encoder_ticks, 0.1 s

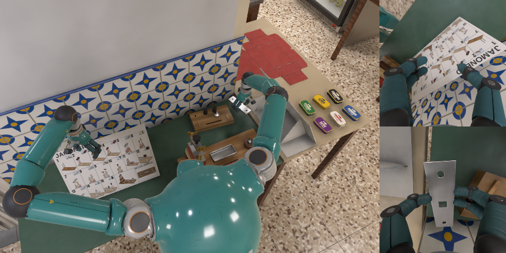R joints 88 67 -117 56 -52 57 71, 521 -502 46, 1 3 -100, -22 97 2, 36, tips 0 -28 129, 12 26 130, -12 26 131. L joints 138 89 -118 109 -62 86 85, 393 331 342, 0 0 -100, 68 73 0, 59, tips 0 39 145, 12 -38 147, -12 -38 147. Torso joints 483. Base. Camera -306 183 1336, 53 -23 -82, -41 -91 -1
3047,2807,711,2686,1451,2697,2859,36,0,-28,129,12,26,130,-12,26,131,3617,3063,711,3287,1345,3030,3012,59,0,39,145,12,-38,147,-12,-38,147,483,0,0,2048

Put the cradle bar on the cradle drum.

3135,2899,671,2855,1391,2679,2957,21,0,-12,122,12,13,126,-12,14,125,3616,3064,710,3289,1344,3029,3012,60,0,39,145,12,-38,147,-12,-39,147,483,0,0,2048
